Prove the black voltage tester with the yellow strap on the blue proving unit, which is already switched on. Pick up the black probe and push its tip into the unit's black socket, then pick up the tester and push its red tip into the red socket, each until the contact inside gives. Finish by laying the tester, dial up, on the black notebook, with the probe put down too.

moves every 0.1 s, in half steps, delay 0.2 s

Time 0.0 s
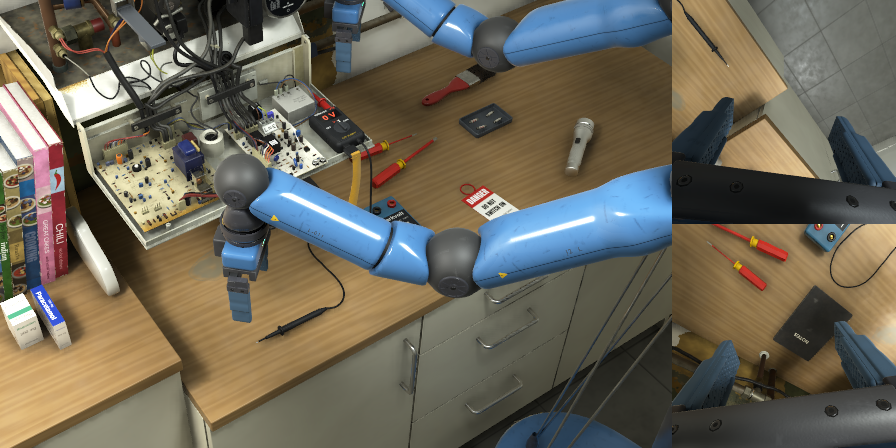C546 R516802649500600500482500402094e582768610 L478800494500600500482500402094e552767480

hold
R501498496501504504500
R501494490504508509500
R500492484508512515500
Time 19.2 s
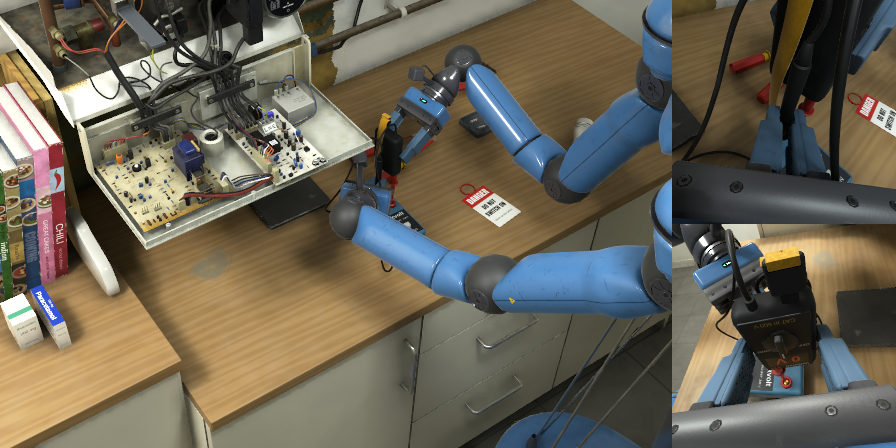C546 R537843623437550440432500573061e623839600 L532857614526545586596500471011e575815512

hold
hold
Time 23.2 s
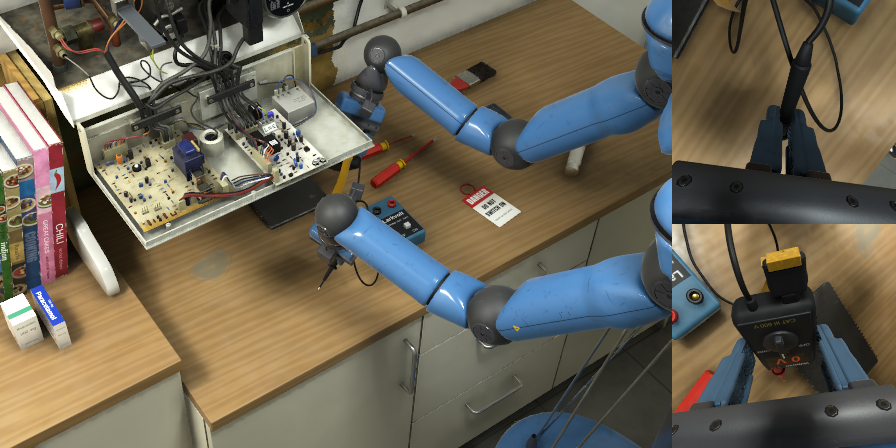C546 R510855631465587466410459488061e595822607 L511865570500592538581522446011e576822502

R468516510528476505500 L496510476477508516500
R468516510528476505500 L496510478477508516500
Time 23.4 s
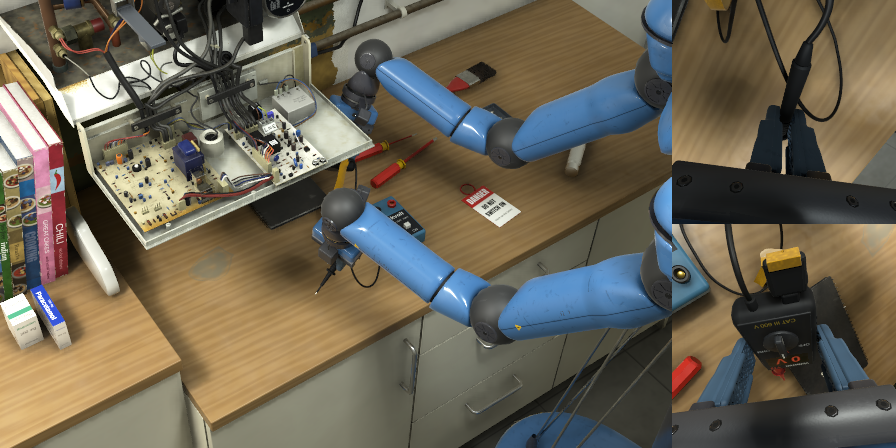C546 R506857632466590474412460475061e593821606 L511866567494595529577523441011e578823503

R468516512528478503500 L495512480475508516500
R468514512528478503500 L495512480475508516500
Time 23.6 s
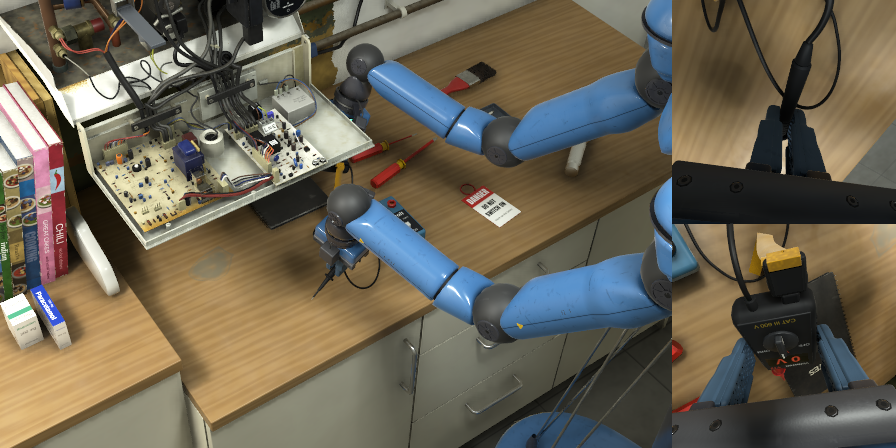C546 R503859633466592480416461462061e590819605 L511867565489597521574522436011e579823504

R468514510528476505500 L495512482475508514500
R468514510529476506500 L495514482475508514500
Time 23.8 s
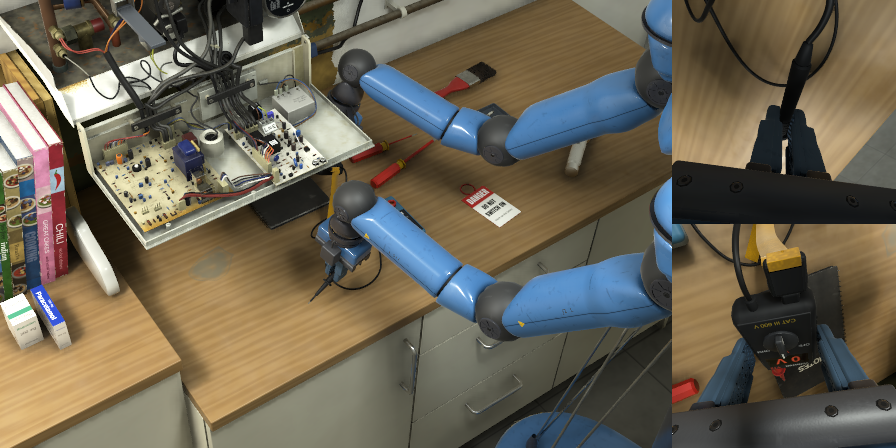C546 R499861634467593487420465451061e588818604 L510869563484598512571520432011e580823505

R468514510529478506500 L494514484475508514500
R468514510528478503500 L494514486475508514500
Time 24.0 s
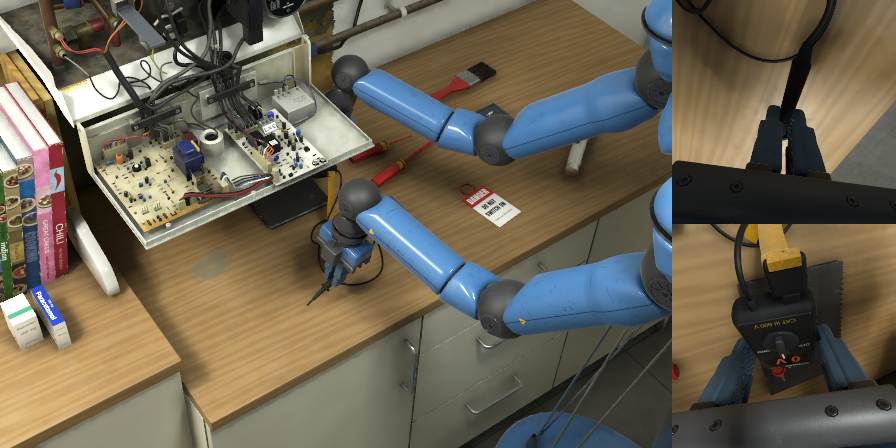C546 R495863636466594494426469440061e586817603 L509870561479598503567517428011e581823506

R468514510528476503500 L493512488475508514500
R466512511528476505500 L492514485474508514500
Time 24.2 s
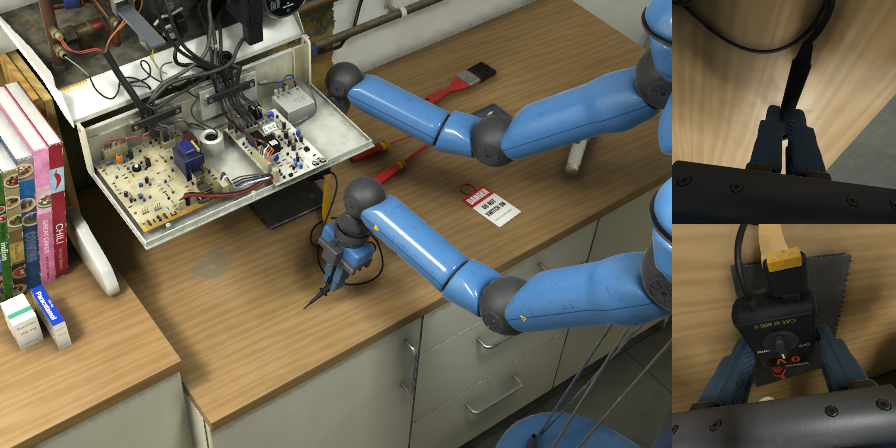C546 R491865637464593502432475431061e584816601 L508872559474596494564513425011e582823508

R466512509528478505500 L492514485474508514500
R468514510528478503500 L493516488477508515500
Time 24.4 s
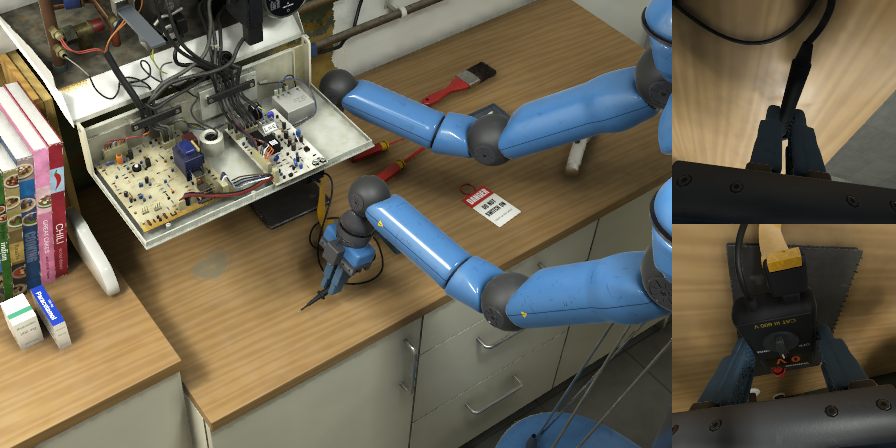C546 R487867638462592508440482422061e583814600 L507874558469594485561508422011e582822510

R471516509528478503500 L495518488480506511500
R476520506522482504500 L498524491485504508500
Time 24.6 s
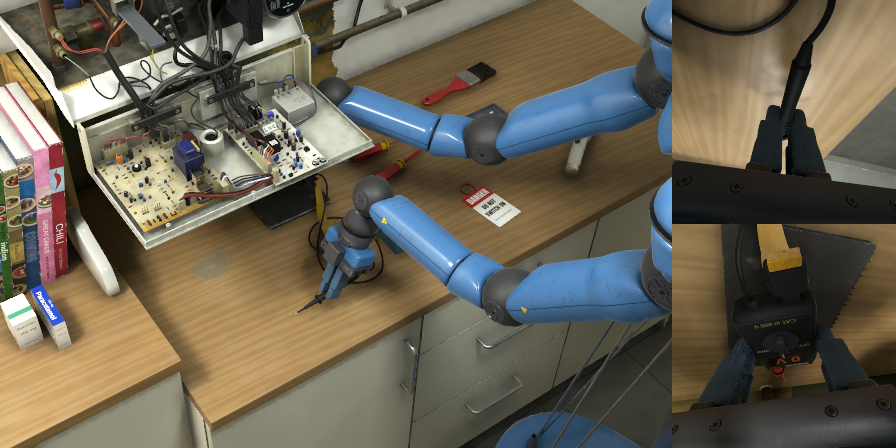C546 R484869639460590515447490416061e581813599 L506876556463590478559504419011e583822511

R482530505515486504500 L499528496492502506500
R491532504 L501528498
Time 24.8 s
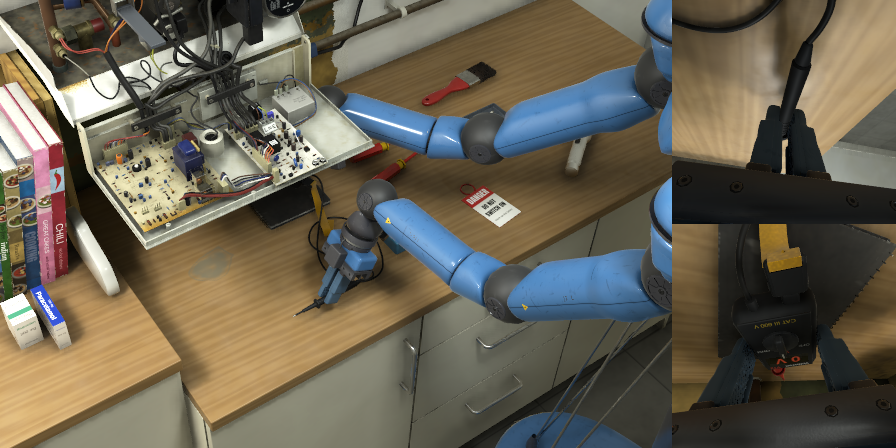C546 R481871640457588520454497411061e580812599 L506878555460588473557501418011e584821512

R498528499 L500522500
R501514498 L500514500
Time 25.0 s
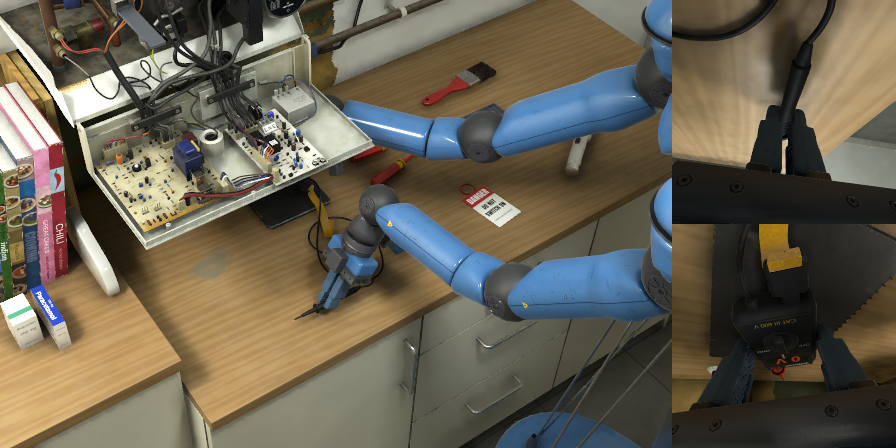C546 R479875640456587521457500410061e579811599 L506882555459587472557500418011e584821513

hold
R502500499500500500500 L502500499
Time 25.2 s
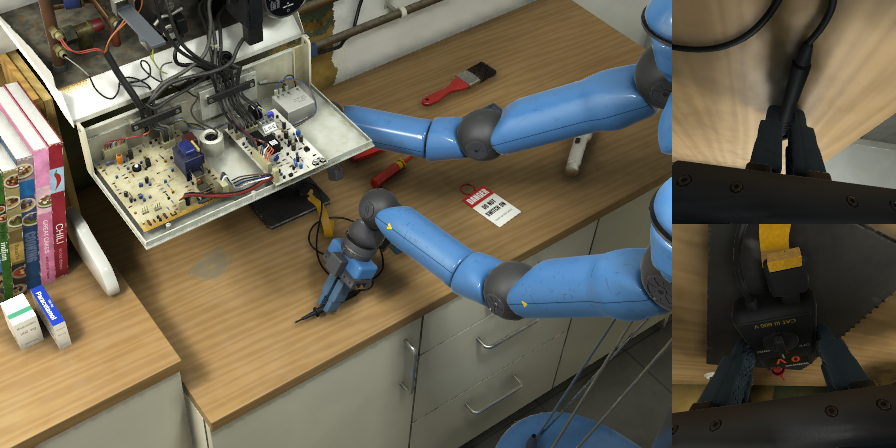C546 R479877640455587521457500410061e578810599 L506883555459587472557500418011e583820513

hold
R500500500500500500525 L501500498500500500523
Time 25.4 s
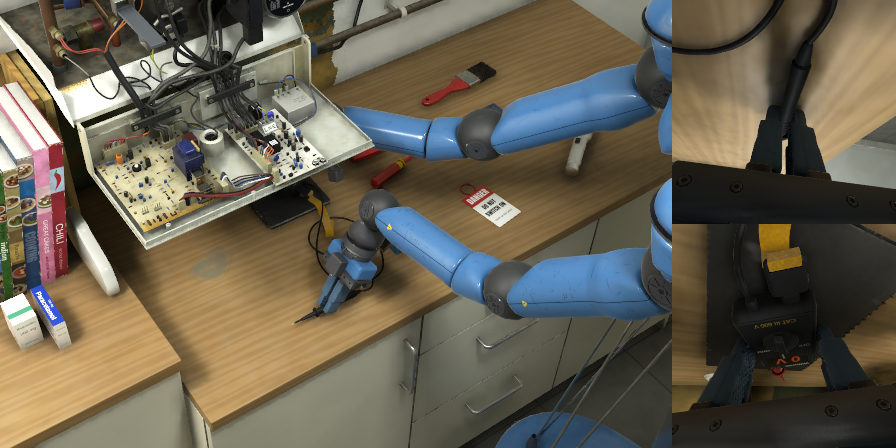C546 R479877640455587521457500410061e578810599 L506883555459587472557500418011e583820513

L500500500
hold
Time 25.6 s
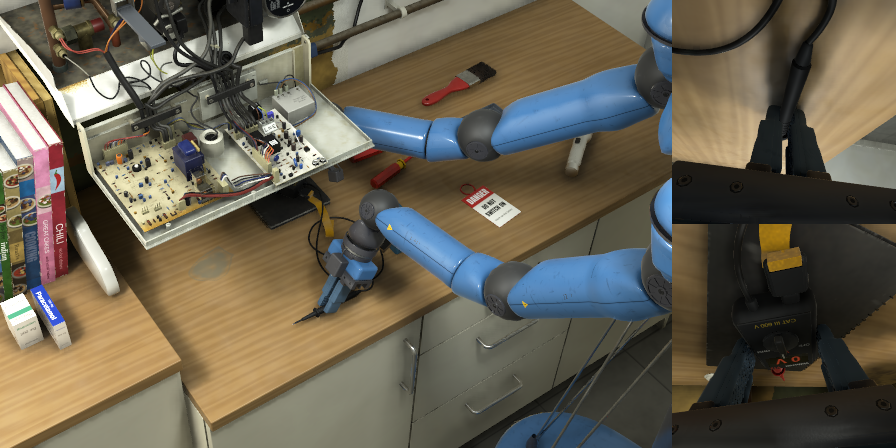C546 R479877640455587521457500410061e578810599 L506883555459587472557500418011e584821513

hold
hold
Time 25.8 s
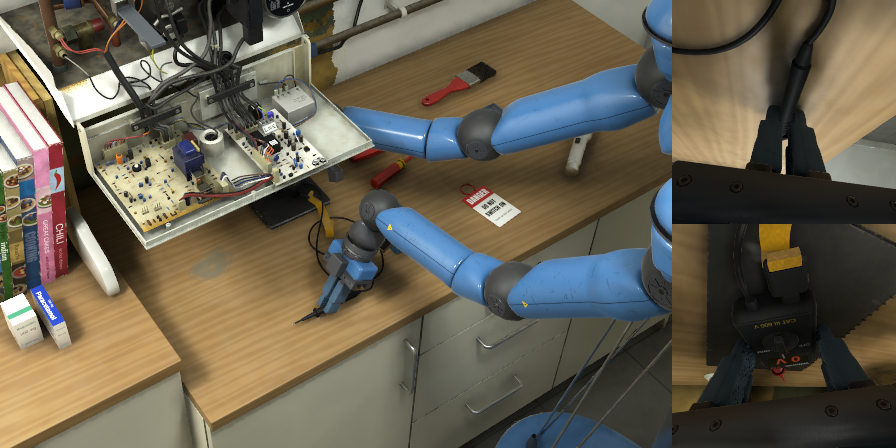C546 R479877640455587521457500410070e578810599 L506883555459587472557500418021e583820513

R500498500
hold
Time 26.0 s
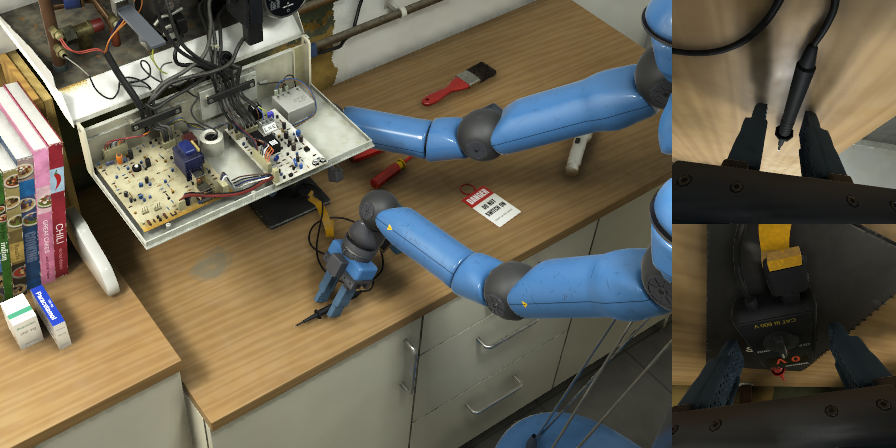C546 R479878640455587521457500410086e578810599 L506883555459587472557500418034e583820513

hold
hold
